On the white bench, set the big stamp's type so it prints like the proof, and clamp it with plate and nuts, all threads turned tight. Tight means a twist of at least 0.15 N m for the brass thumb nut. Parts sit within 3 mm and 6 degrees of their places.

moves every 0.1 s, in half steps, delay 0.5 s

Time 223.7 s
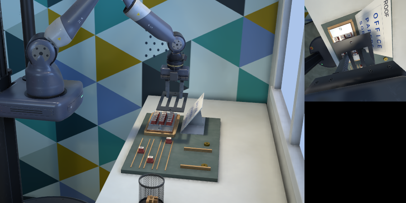C521 R524661681501600505599500486043e463545668

R499530499
R500518497
R497508497
R497502497
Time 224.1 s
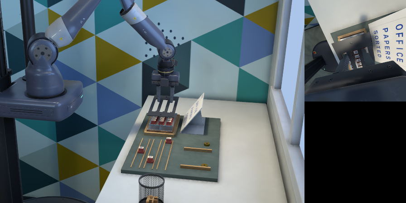C521 R516672692502600509599500486043e464547674

R499500499
R499500499
hold
hold
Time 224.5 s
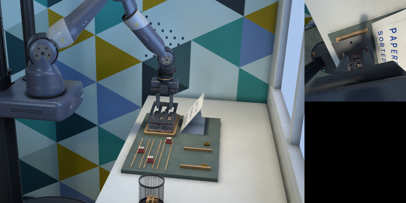C521 R516679693502600510599500486043e468551676

R499498499
hold
hold
hold
R499500496501500499500
